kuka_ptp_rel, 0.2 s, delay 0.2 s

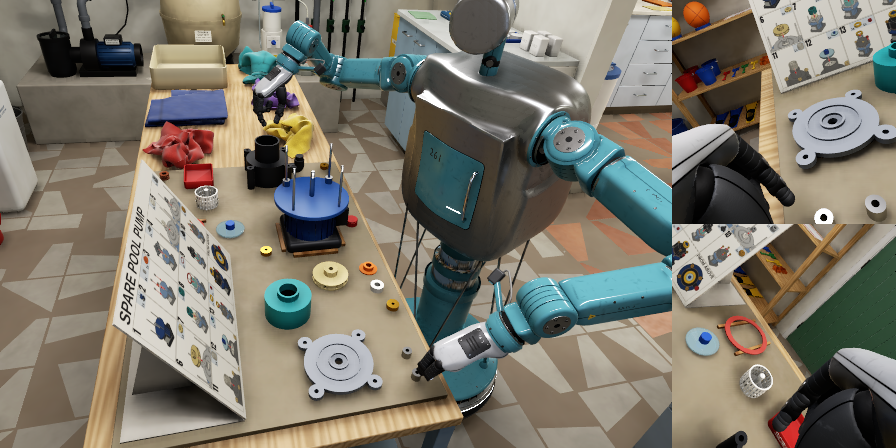R joints 19 71 19 130 70 -93 32, 427 -389 214, -1 0 -100, 100 0 -1, 10, tips 15 29 124, 16 65 125, 6 43 74. L joints 53 83 -57 110 82 -38 27, 492 349 70, -3 -34 -94, -100 8 0, 13, tips 15 -27 125, 15 -67 126, 6 -43 74. Torso joints 245. Base. Camera 954 649 735, -48 -65 -59, -83 55 7

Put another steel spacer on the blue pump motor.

R: GRIP(9.8)
L: PTP_REL {A1 -1.26, A2 -2.06, A3 -0.79, A4 -1.08, A5 -3.13, A6 1.29, A7 1.53}
L: GRIP(14.0)
